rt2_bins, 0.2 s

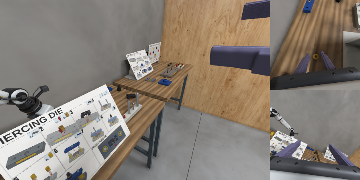R 370 -129 1395, 67 74 -7, 69 -59 42, 128. L 604 462 948, 46 -8 -88, -17 -99 0, 50. Base. Head 5 28. Camera 161 8 1398, 88 8 -47, 9 -100 0

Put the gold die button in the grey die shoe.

0 128 128 128 128 128 128 0 127 127 115 128 128 128 156 128 128 128 128 128
